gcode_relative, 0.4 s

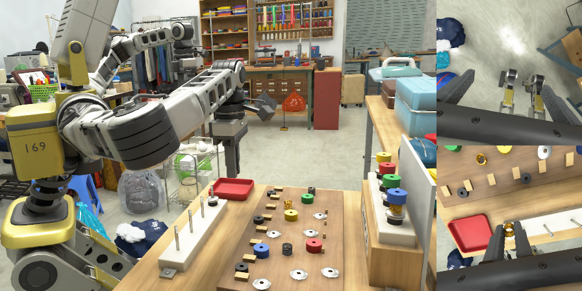R 335 -327 104, 1 0 -100, -65 -76 0, 16. L 404 199 212, 0 0 -100, 0 -100 0, 110. Base. Camera 32 -1014 377, 35 89 -27, 92 -38 -6

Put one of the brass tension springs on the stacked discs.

T1 G91 G1 X-38.0 Y19.2 Z-9.1 A0.0 B0.0 C0.0 S0.0
